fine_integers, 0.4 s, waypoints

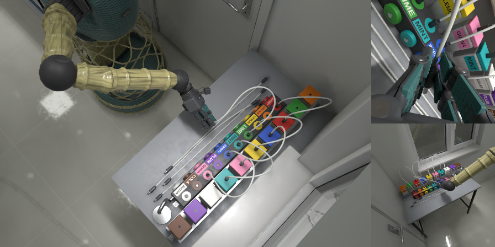R 830 -139 158, 79 -7 -60, 37 -73 57, 14. Base. Camera 1115 -548 1630, -23 22 -95, 74 67 -2
82995,-13884,15758,23558,8839,11310,1385,0,0,0

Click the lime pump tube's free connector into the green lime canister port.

86264,-441,18292,22264,4589,15608,21,2,0,2
